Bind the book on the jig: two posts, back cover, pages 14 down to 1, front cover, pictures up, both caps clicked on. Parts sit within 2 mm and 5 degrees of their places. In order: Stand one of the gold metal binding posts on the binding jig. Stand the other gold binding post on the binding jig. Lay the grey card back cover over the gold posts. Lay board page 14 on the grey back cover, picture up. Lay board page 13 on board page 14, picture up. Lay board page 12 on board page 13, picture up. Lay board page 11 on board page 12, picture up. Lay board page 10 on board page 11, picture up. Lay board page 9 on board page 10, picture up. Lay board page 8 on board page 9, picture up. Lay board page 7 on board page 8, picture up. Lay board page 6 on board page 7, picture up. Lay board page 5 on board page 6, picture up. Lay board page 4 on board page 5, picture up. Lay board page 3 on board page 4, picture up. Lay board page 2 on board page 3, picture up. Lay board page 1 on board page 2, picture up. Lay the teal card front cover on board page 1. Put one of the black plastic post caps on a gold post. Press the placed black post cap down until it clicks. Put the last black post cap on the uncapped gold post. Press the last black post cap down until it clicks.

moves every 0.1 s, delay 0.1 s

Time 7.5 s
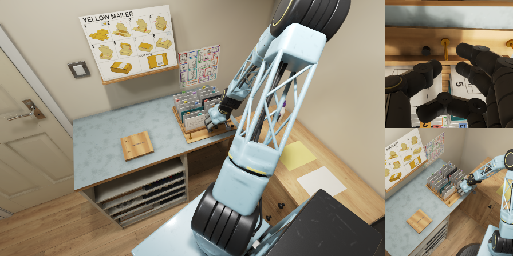C549 R526705435480594528408492462020t500477676i530519678m500521678r470475619e557537364

R501514500
R500511500
R500507500
R500505500
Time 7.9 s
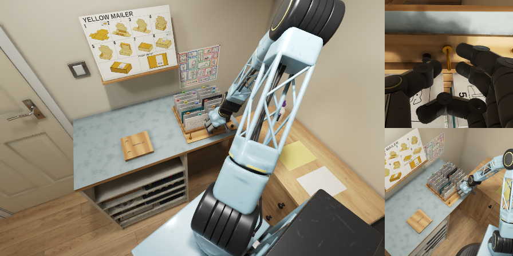C549 R526710435480594528408492462020t500477676i530519678m500521678r470475619e558541367

hold
hold
hold
Rt500510500m500490500
R500500500
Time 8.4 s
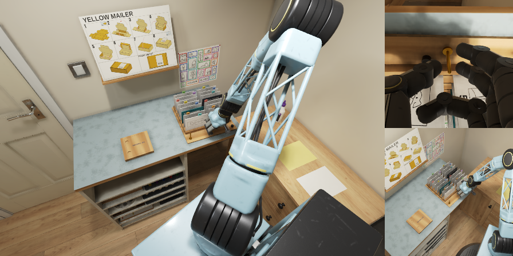C549 R526711435480594529408492462020t500477676i530519678m500521678r470475619e558542368

hold
hold
Rt500503500m500497499
Rt500504500m500495499
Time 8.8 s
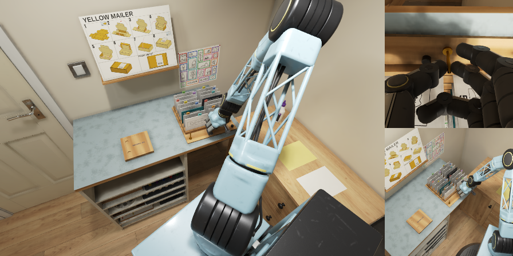C549 R526711435480594529408492462003t500486676i530519678m500513679r470475619e558542368

Rt500505500m500494498
Rt500505499m500492497
Rt500505498m500491496
Rt500505497m500489495
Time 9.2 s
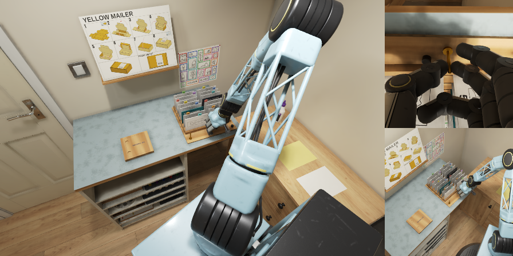C549 R527711435480594529408492462002t500487677i530519678m500512679r470475619e558542368

hold
hold
hold
R499495500
R497490498
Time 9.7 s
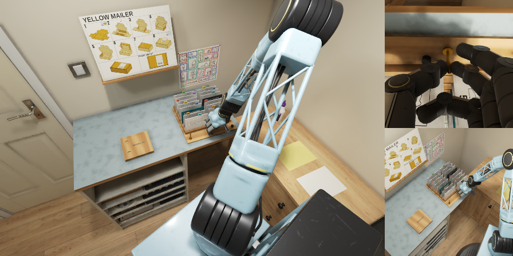C549 R526711435480594529408492462001t500487676i530519678m500511678r470475619e558542368

R487481494
R476474488
R463472484500499500500
R455474482500498500500
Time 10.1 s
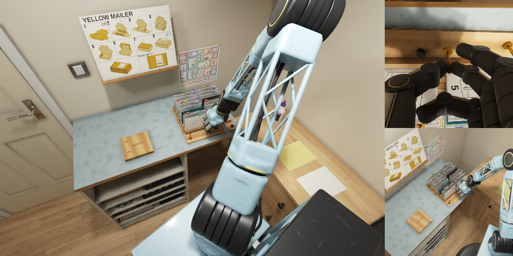C549 R522705433480594529408492463001t500487676i530519678m500511678r470475619e554537364

R450479483500496500500
R448482485499495500500
R446486487499494500500
R445489489499494500500
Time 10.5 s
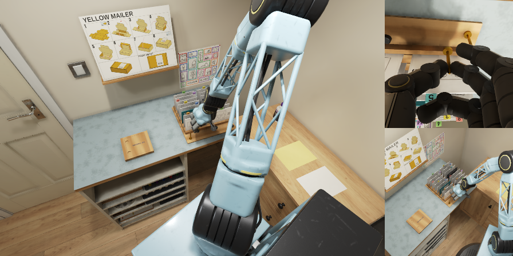C549 R503695427479594528409492459001t500487676i530519678m500511678r470475619e539528359

R444493491500494500500
R444496492500494500500
R444499494500493500500
R443501495500493501500
